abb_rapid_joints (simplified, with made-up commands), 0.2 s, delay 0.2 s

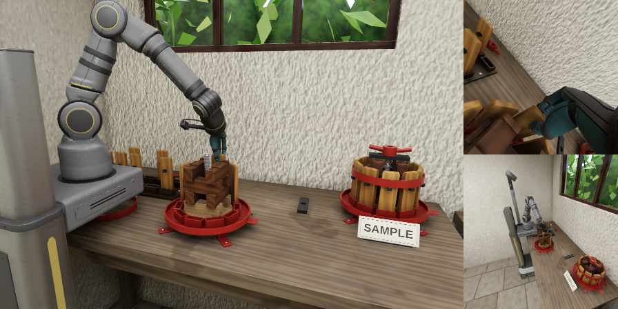R joints 45 16 -23 122 64 48 -118, 305 -292 179, 3 -2 -100, 100 6 3, 8, tips 13 28 104, 19 49 105, 5 48 106. Torso joints 582. Base. Camera -563 -678 444, 90 35 -26, 37 -93 0
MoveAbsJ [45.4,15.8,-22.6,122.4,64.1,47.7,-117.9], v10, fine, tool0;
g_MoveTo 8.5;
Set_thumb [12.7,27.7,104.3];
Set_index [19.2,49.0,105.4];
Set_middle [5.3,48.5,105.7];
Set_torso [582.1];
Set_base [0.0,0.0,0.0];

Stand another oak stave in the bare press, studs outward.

MoveAbsJ [46.0,17.7,-22.0,122.7,66.5,47.0,-120.6], v40, fine, tool0;
g_MoveTo 0.0;
Set_thumb [13.9,47.6,96.4];
Set_index [17.9,39.5,101.7];
Set_middle [4.5,38.2,100.6];
Set_base [0.0,-0.1,0.0];
